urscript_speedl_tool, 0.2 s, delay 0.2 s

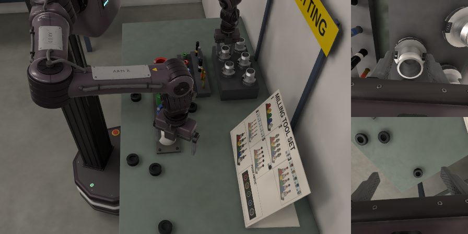R -6 863 597, -1 100 0, 90 1 -44, 110. L 227 1059 1264, 0 100 0, 100 0 6, 57. Base. Camera 1174, -1 78 63, 100 1 0

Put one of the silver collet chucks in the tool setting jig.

speedl(in_tool([0.000, 0.000, 0.000, 0.00, 0.00, 0.00]), a=5) # right
rq_move(0) # right
speedl(in_tool([0.000, 0.000, 0.000, 0.00, 0.00, 0.00]), a=5) # left
rq_move(189) # left
set_base([0.000, 0.000, 0.00])
